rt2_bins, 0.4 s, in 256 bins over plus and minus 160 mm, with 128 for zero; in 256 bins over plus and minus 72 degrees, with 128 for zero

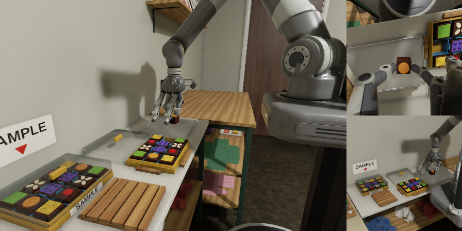R 514 -138 95, 1 3 -100, 19 98 3, 35, tips 0 -31 175, 30 107 170, 0 27 178, -30 106 170. Camera 241 657 336, 31 -91 -28, -95 -32 0

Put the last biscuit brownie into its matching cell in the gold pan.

0 113 211 120 128 128 145 221 128 128 128 128 128 128 128 128 128 128 128 128
